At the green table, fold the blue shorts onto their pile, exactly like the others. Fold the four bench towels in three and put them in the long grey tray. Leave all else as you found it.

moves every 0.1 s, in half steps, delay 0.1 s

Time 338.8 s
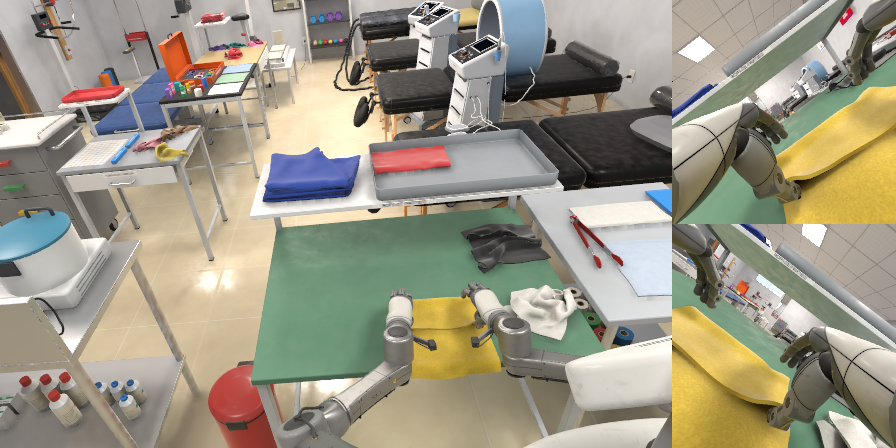C534 R577744479492583555489444582073t511504633i525593636m506594635r489594632e657709380 L528745479508583555489556418073t511495634i525407635m507407635r489406631e463707364

R504494479t499496500e510500498 L501492478t500502499
R503494477t500498500e512498497 L500492476
R502494479t500500499 L502492479t500499500
R502494484t500502500 L502492486t501496500
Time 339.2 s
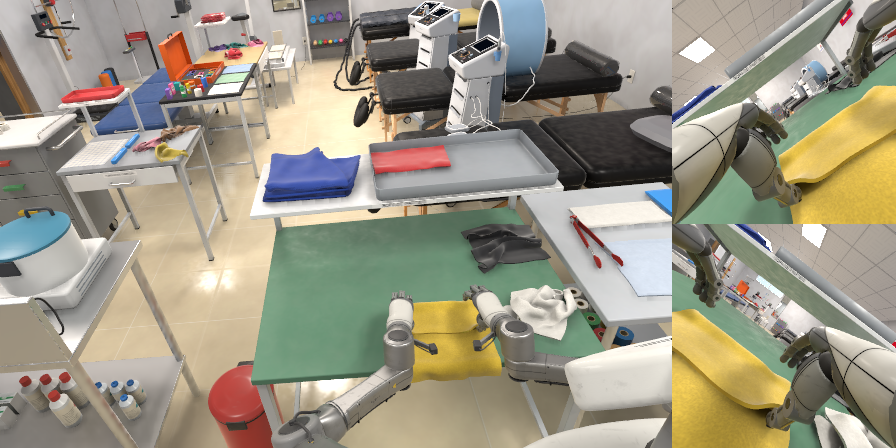C534 R577743475492583555488444582076t511501634i525593636m506594635r489594632e659709379 L528743475508583555489556418075t511497633i525407635m507407635r489406631e461707361

R500496491t501505500 Lt501495501
Rt501506501
hold
Lt500499500
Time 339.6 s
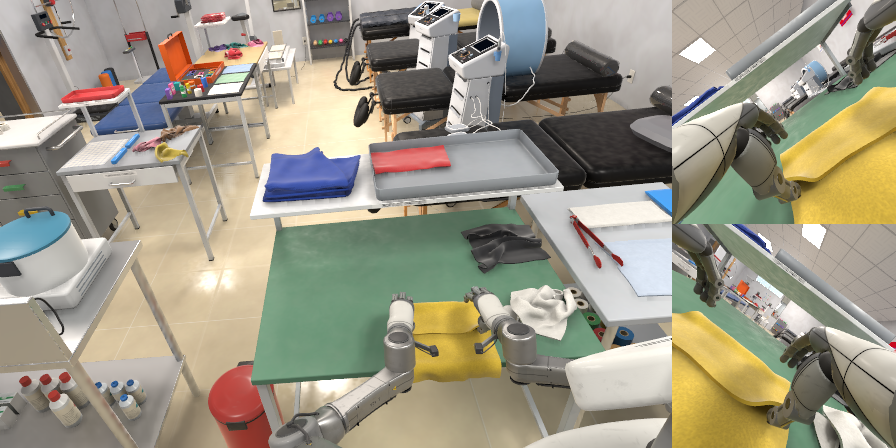C534 R577743473492583555488444582071t511507634i525593636m506594635r489594632e660709379 L528743474508583555488556418070t511493634i525407635m507407635r489406631e461707361

Rt500501500
hold
R499496494 L501496493
R501494482503498501500 L498494481502500499500
